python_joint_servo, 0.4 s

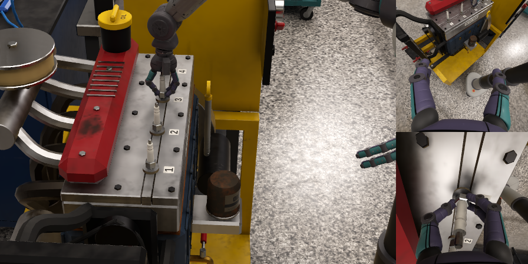R joints 110 56 -18 59 2 -39 152, 241 -537 21, 3 -4 -100, -86 51 -5, 12, tips 0 -13 95, 8 11 96, -8 10 96. L joints 140 35 31 108 7 -42 0, 327 62 253, -3 -76 -65, -100 2 1, 83, tips 0 50 96, 8 -49 97, -8 -49 97. Torso joints 557. Camera 1011 414 789, -55 -60 -58, -74 67 1
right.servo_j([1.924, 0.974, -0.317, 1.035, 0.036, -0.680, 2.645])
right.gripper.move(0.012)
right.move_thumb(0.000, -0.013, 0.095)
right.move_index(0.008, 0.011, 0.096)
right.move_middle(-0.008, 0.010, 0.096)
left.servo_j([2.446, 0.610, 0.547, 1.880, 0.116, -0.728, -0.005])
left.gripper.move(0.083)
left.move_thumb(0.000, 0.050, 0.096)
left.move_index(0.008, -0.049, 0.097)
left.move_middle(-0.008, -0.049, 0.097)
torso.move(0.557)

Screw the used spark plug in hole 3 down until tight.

right.servo_j([1.920, 0.952, -0.351, 1.040, 0.096, -0.680, 2.779])
right.gripper.move(0.015)
right.move_thumb(0.000, -0.015, 0.094)
right.move_index(0.008, 0.013, 0.096)
right.move_middle(-0.008, 0.012, 0.096)
left.servo_j([2.446, 0.610, 0.546, 1.881, 0.116, -0.727, -0.005])
